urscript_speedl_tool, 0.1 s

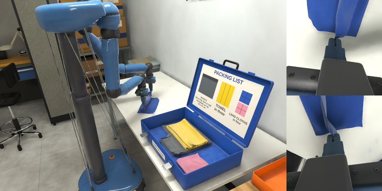R -49 757 1443, 4 100 0, 96 -4 -27, 2. L 20 755 1693, 4 100 -1, -96 4 27, 2. Base. Camera 850, -3 43 90, 100 7 0

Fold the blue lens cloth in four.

speedl(in_tool([0.000, 0.000, 0.000, 0.00, 0.00, 0.00]), a=5) # right
rq_move(248) # right
speedl(in_tool([0.000, 0.000, 0.000, 0.00, 0.00, 0.00]), a=5) # left
rq_move(245) # left
set_base([0.000, 0.000, 0.00])
